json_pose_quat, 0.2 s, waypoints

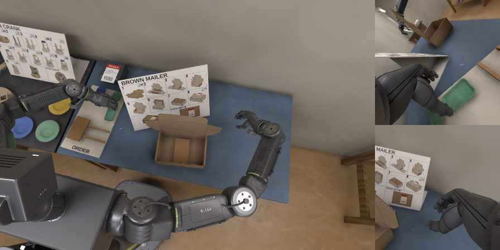R 548 -461 191, -7 50 -86, 97 25 7, 28, tips 13 19 104, 18 60 105, 4 60 105, -10 60 103, -23 62 92. L 505 194 90, 14 0 -99, -3 100 0, 73, tips 13 3 105, 18 -82 106, 3 -82 105, -11 -82 102, -23 -82 89. Base. Camera 133 -323 1098, 35 8 -93, 25 -97 1
{"right": {"position": [0.548, -0.461, 0.191], "rotation": [0.185, -0.585, -0.768, -0.186], "gripper": 0.028, "thumb": [0.013, 0.019, 0.104], "index": [0.018, 0.060, 0.105], "middle": [0.004, 0.060, 0.105], "ring": [-0.010, 0.060, 0.103], "little": [-0.023, 0.062, 0.092]}, "left": {"position": [0.505, 0.194, 0.090], "rotation": [0.068, -0.013, 0.998, 0.001], "gripper": 0.073, "thumb": [0.013, 0.003, 0.105], "index": [0.018, -0.082, 0.106], "middle": [0.003, -0.082, 0.105], "ring": [-0.011, -0.082, 0.102], "little": [-0.023, -0.082, 0.089]}, "base": [0.000, 0.000, 0.000]}

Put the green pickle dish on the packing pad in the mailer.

{"right": {"thumb": [0.013, 0.020, 0.105], "middle": [0.003, 0.060, 0.105]}, "left": {"position": [0.506, 0.197, 0.051], "rotation": [0.068, -0.022, 0.997, 0.002], "gripper": 0.072, "index": [0.018, -0.082, 0.105], "little": [-0.023, -0.083, 0.088]}}
